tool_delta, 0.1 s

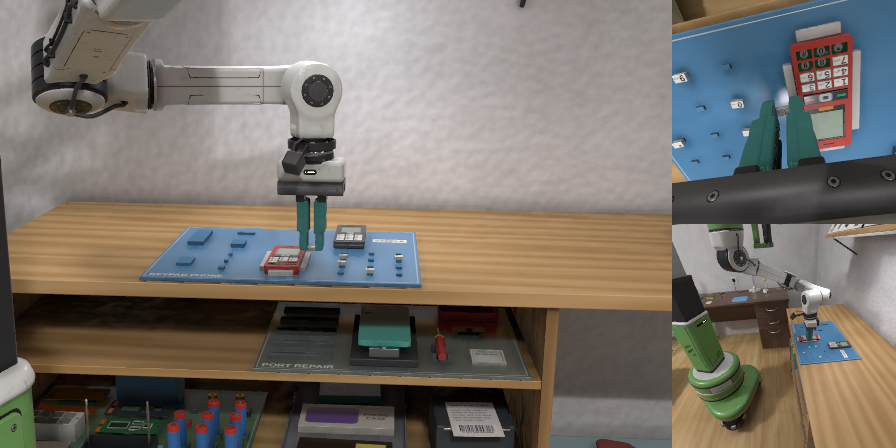R -33 322 1229, 0 100 0, -100 0 8, 12. Base. Camera 366, 0 23 97, 100 -1 0

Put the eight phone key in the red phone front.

R525531503500501500498 B500500500
